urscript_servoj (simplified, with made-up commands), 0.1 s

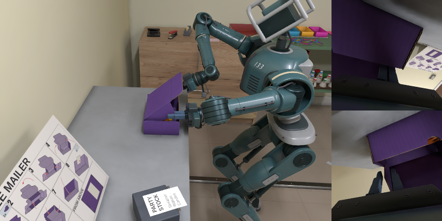R joints 115 20 -124 131 -145 85 131, 470 -73 102, 87 -2 -49, 7 99 9, 24. L joints 95 27 -132 130 -11 -109 130, 479 133 93, 100 9 -1, -9 99 -9, 2. Torso joints 277. Base. Camera 482 1110 739, 1 -84 -54, -100 -2 1
right: servoj([2.0026, 0.3488, -2.1566, 2.2812, -2.5335, 1.4807, 2.2896])
right: rq_move(199)
left: servoj([1.6526, 0.4751, -2.2962, 2.2681, -0.1925, -1.9054, 2.2689])
left: rq_move(250)
set_torso([0.277])
set_base([0.000, 0.000, 0.0000])

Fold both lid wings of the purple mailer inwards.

right: servoj([2.0641, 0.4010, -2.1212, 2.4092, -2.4974, 1.5037, 2.2704])
right: rq_move(106)
left: servoj([1.6519, 0.4724, -2.2961, 2.2655, -0.1953, -1.9091, 2.2693])
left: rq_move(255)
set_base([0.000, 0.000, 0.0001])
